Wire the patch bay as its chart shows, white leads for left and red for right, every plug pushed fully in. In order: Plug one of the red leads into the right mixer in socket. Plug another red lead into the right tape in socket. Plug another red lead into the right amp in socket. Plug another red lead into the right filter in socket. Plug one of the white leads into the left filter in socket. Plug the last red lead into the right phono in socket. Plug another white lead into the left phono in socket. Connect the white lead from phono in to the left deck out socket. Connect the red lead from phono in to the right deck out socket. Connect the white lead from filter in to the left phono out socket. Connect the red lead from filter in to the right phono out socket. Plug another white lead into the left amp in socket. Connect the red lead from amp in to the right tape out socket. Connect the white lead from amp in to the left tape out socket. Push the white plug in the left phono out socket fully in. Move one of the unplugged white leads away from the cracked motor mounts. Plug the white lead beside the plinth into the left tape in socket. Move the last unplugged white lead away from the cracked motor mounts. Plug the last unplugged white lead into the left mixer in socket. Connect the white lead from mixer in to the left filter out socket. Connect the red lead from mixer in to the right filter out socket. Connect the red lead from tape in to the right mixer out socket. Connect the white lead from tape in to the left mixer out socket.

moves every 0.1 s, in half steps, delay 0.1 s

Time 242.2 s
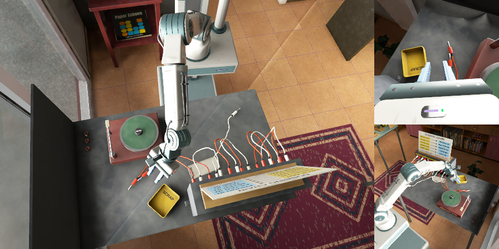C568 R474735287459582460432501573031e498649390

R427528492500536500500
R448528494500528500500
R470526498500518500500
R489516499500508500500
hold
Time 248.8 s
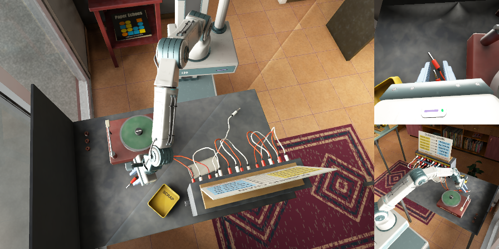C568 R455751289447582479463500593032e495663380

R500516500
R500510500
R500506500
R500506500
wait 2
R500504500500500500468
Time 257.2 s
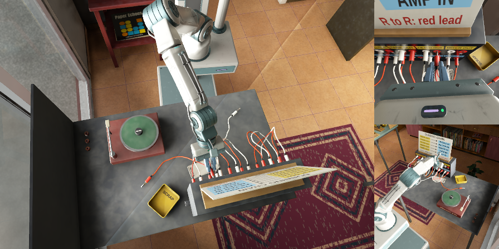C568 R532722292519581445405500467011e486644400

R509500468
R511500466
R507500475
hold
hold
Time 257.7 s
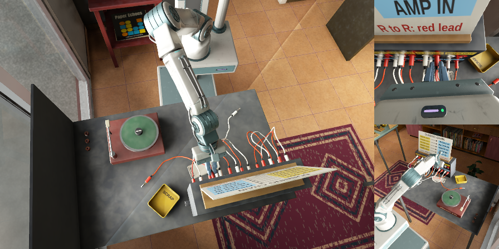C568 R532722290519582446405501468011e487647397

R505500490
R502500499494498500510
R501500502496498499508
hold
hold
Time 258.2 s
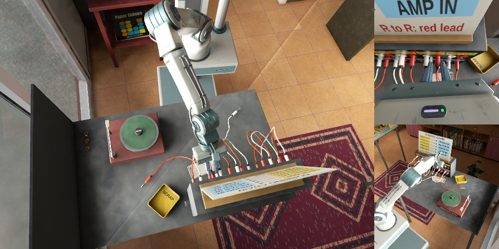C568 R533722290519581445406500467019e487646397

R499496502
R491482511498504501500
R481468520500508500507
R461472518500520500500
R443488506500530500500e514474525
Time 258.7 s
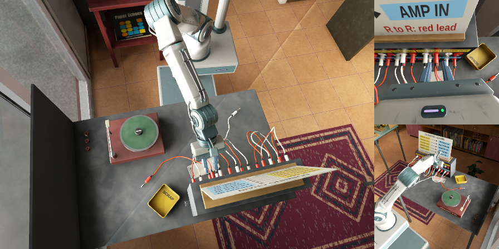C568 R530718292517581444404500471026e487643401

R436506496502534499500
R428520490502536499500
R427526486501538502500
R428528488501538502500
R430530487500536500500
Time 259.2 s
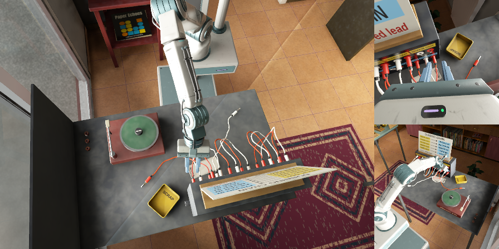C568 R512721291498581442400500504026e492639404

R428534490500536500500e511510482
R431534491500538500500
R431534493502538499500
R431532493502536499500
R427532492500536500500
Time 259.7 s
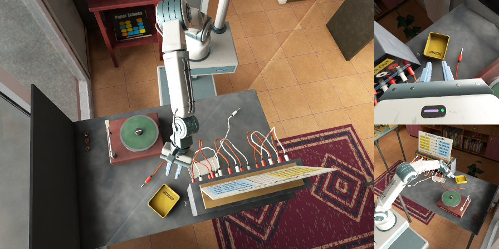C568 R493730288479582446407500537026e496641398

R427532492500538500500
R429530492500538500500
R431530491500536500500e495534468
R437530491501534502500e493538469
R455530495501526502500e498532473
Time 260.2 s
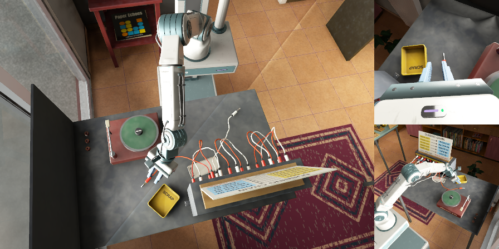C568 R474738286462582456425501566026e497648391

R476528497500518500500
R489516499
R498506501
hold
hold
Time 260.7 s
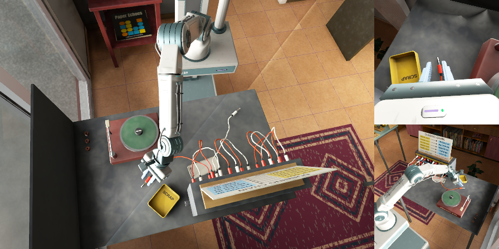C568 R469743286458582461433500574026e497654386

hold
R500516506500502500500
R501530512
R502542514
R501542510
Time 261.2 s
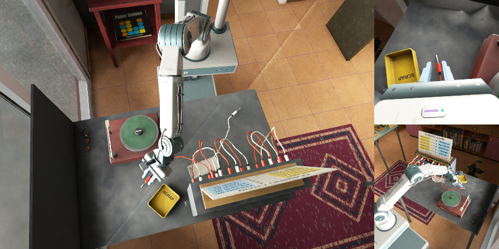C568 R469747287457582461433500574026e497654386

R500536506
R501524502
R500514500
R500508500
R500504500
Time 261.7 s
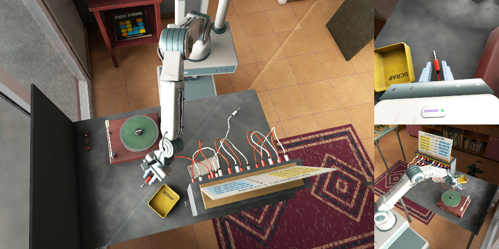C568 R469754288457582461433500574026e498656384

hold
hold
R500504500502500499474
hold
hold
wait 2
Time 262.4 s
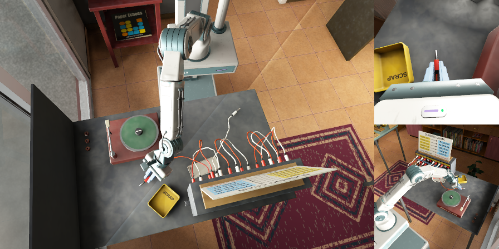C568 R469754289457582462433499575011e498656384

hold
R505478496498494499500
R511452495498488499500
R524424497500478500500
R539414499500468500500
R551418502500462500500e481454549
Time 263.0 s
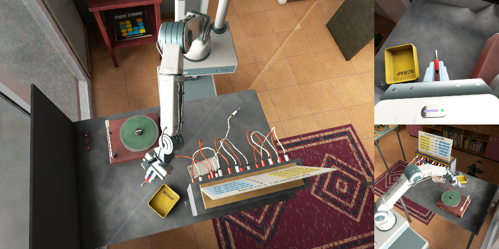C568 R472745288461582458427500568011e497651388

R557432508500460500500e481460547
R561452516500460500500e486466544
R563466521500460500500e487470541
R562476526500462500500e486474537
R560482528500462500500
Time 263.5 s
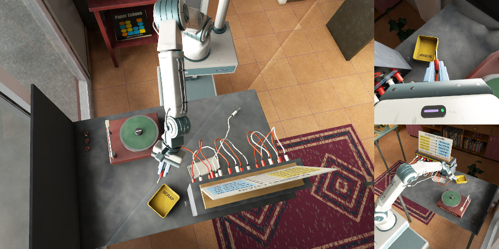C568 R487729291478582447407500538011e494641400

R562484528500460500500
R562484526499460498500
R561480522499462498500
R559478516500462500500
R555478503500462500500
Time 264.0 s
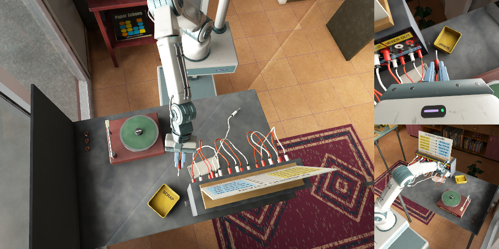C568 R503724298498582442400500503011e489637408

R547482488500466500500
R532492474500476500500
R521504467500486500500
R510506476
R502502491
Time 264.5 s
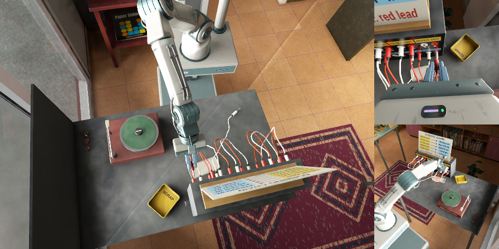C568 R514721294513582444403500477011e482643405

hold
hold
hold
R504500491
R506502479
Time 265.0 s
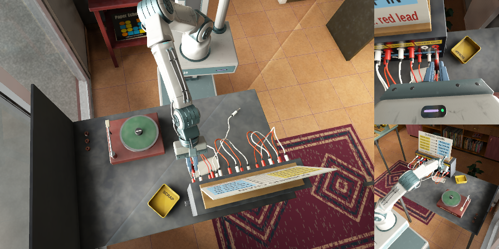C568 R514722293513582444403500477011e482644404

R507502475e496520478
R505500480e495518483
R503498489e500508492
Re501502498
hold
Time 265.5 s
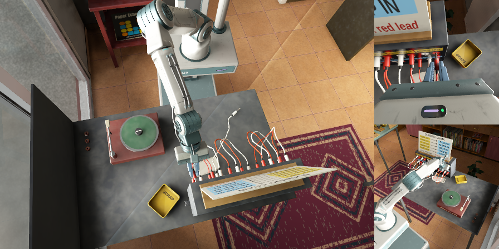C568 R516722288513582444403500477011e482647400

hold
R504498491
R505498482
R507498475
R507498473
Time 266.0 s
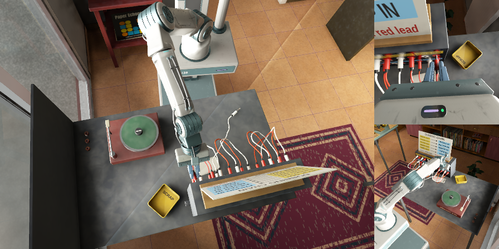C568 R516722286513582445403500477011e482648399

R508498471
R509500468
hold
R506500479495500497500
hold
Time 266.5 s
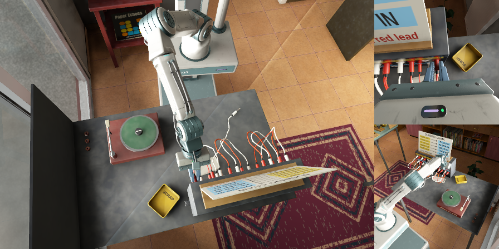C568 R517722283513583446403500477011e483651395

R508500479
R507500481
R505500490
R502500499496500499510
R501500502496500499508
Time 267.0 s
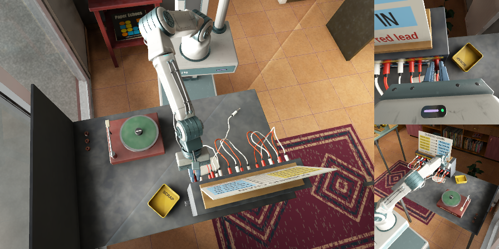C568 R517722283513583445403500477011e483651396

hold
hold
R499496502500498500500
R496482516500494500500
R496468530500488500506
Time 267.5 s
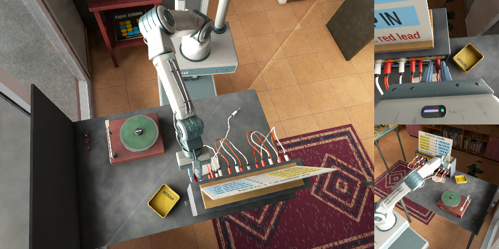C568 R517721285514582445403500475019e482649398

R507466544500478500500
R520478553500468500500
R529490556500462500500
R536498558500460500500
R540504559500460500500
